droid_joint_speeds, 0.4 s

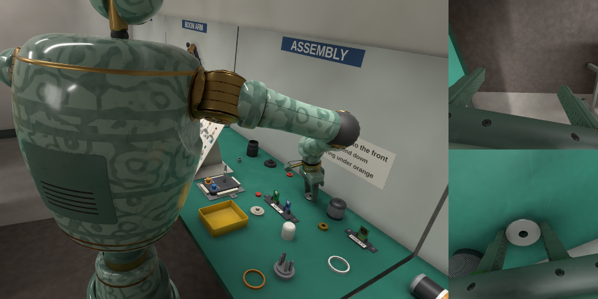R joints 66 68 -94 80 87 -65 106, 436 -528 15, 8 -19 -98, 91 41 0, 49. L joints 71 76 -74 112 114 -103 91, 401 400 180, 0 1 -100, -42 91 1, 110. Torso joints 373. Base. Camera -535 -384 623, 88 19 -44, 25 -97 8

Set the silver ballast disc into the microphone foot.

[0.07, 0.08, 0.03, 0.13, 0.04, -0.12, 0.05, 0.61, 0.00, 0.00, 0.00, 0.00, 0.00, 0.00, 0.00, 0.00, 0.000, 0.000, 0.000, 0.000]
